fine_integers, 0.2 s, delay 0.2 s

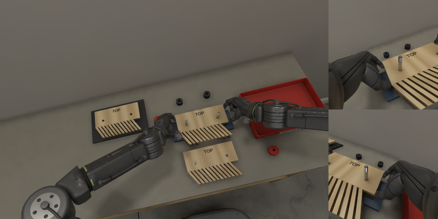R 552 -103 61, 0 47 -88, 100 0 0, 26, tips 10 13 104, 11 67 105, 5 36 62, -8 34 55, -18 33 50. L 547 98 60, 3 -47 -88, -100 -5 0, 26, tips 10 -13 104, 12 -66 105, 5 -37 62, -8 -34 56, -18 -33 50. Base. Camera 253 107 814, 44 3 -90, -17 -98 -11
55236,-10296,6118,-19507,-19514,-4871,2618,956,1252,10399,1148,6654,10473,536,3607,6225,-822,3391,5545,-1815,3297,5004,54744,9762,6045,20030,-19071,5011,2649,994,-1250,10389,1195,-6629,10478,534,-3691,6194,-847,-3353,5573,-1821,-3252,5045,0,0,0

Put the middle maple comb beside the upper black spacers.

55174,-9902,10552,-19419,-19580,-4830,2662,1459,1161,10494,1310,6669,10584,537,3620,6173,-825,3393,5498,-1798,3307,5005,54712,9311,10516,19986,-19086,5034,2774,1460,-1132,10511,1301,-6628,10494,535,-3668,6153,-854,-3378,5503,-1801,-3245,5048,3,-7,3
